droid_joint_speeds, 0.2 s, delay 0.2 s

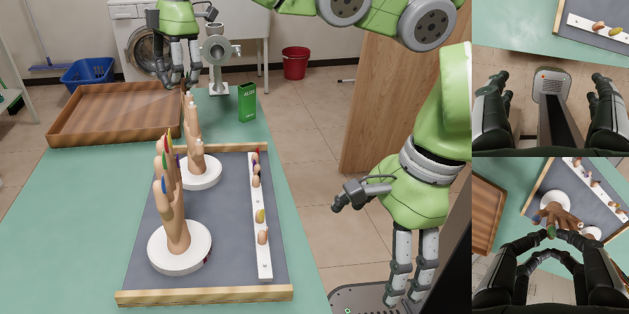R joints 0 20 75 22 63 -145 -63, 617 -176 1101, 11 8 -99, -55 83 1, 10, tips 19 -11 146, 18 15 145, -18 5 145, -18 -4 145. L joints -1 -55 72 106 122 153 -142, 339 167 987, 14 -10 -99, 14 -98 12, 126, tips 18 74 147, 18 -74 147, -18 -74 147, -18 74 147. Torso joints 760. Base. Camera 543 454 1366, -5 -81 -59, -100 8 -3

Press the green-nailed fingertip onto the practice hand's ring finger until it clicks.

[0.00, -0.01, -0.06, 0.05, -0.04, 0.05, -0.05, 1.00, 0.000, 0.000, 0.000, 0.000, 0.000, 0.000, 0.000, 0.000, 0.000, 0.000, 0.000, 0.000, 0.00, 0.01, 0.01, -0.02, 0.00, 0.00, 0.00, 0.00, 0.000, 0.000, 0.000, 0.000, 0.000, 0.000, 0.000, 0.000, 0.000, 0.000, 0.000, 0.000, -0.001, 0.000, 0.000, 0.00]
